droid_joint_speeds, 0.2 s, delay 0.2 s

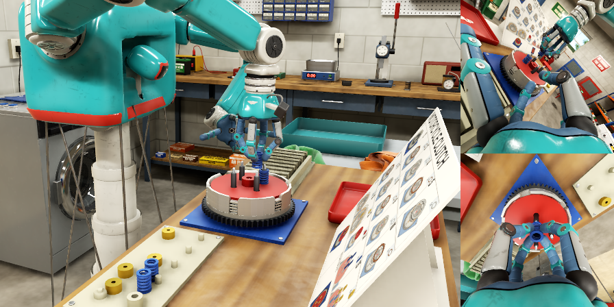R joints 99 57 -106 98 -75 65 59, 477 -241 996, 0 0 -100, -100 8 0, 17, tips 0 -16 123, 15 0 122, 0 14 122, -15 0 122. L joints 84 25 -127 113 -55 -72 -39, 388 -44 979, 52 -85 1, 0 2 100, 12, tips 0 13 123, 96 0 109, 0 -13 123, -93 0 111. Torso joints 508. Base. Camera 657 -1074 1242, -26 92 -28, 96 28 2

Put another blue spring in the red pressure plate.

[-0.04, -0.04, -0.01, -0.03, -0.03, -0.04, 0.02, 0.99, 0.000, 0.000, 0.000, 0.000, 0.000, 0.000, 0.000, 0.007, 0.002, 0.000, -0.005, -0.001, 0.00, 0.00, 0.00, 0.00, 0.00, 0.00, 0.00, 0.90, 0.000, 0.000, 0.000, 0.000, 0.000, 0.000, 0.000, 0.000, 0.000, 0.000, 0.000, 0.000, 0.000, 0.000, 0.000, 0.00]
